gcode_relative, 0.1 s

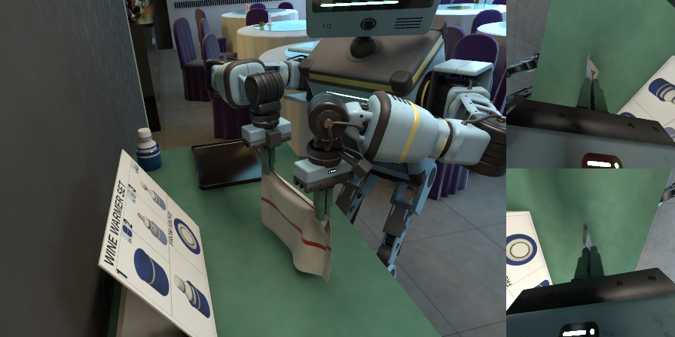R 507 -22 181, -1 0 -100, -95 32 1, 3. L 580 195 179, 2 0 -100, 95 -31 2, 3. Base. Camera 1119 570 621, -61 -65 -46, -71 71 -6

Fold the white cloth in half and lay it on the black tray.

T1 G91 G1 X-14.6 Y-13.6 Z5.0 A0.0 B0.1 C1.8 S4.4
T2 G91 G1 X-21.2 Y-12.0 Z4.6 A0.1 B0.1 C1.6 S0.0
